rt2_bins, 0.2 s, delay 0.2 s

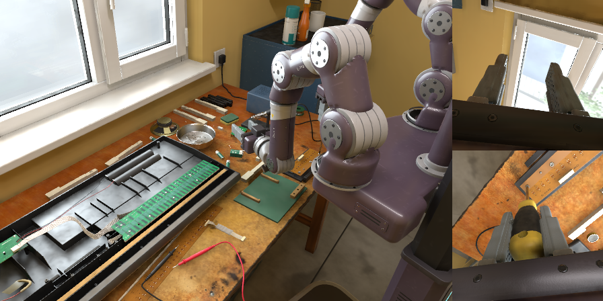R 371 -183 934, 0 -1 -100, 32 95 -1, 32. L 491 96 933, 98 -21 -6, 21 98 0, 50. Base. Camera -272 793 1553, 63 -52 -57, -62 -79 4

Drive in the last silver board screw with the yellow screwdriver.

0 128 128 125 129 128 106 255 128 128 128 128 128 128 119 128 128 128
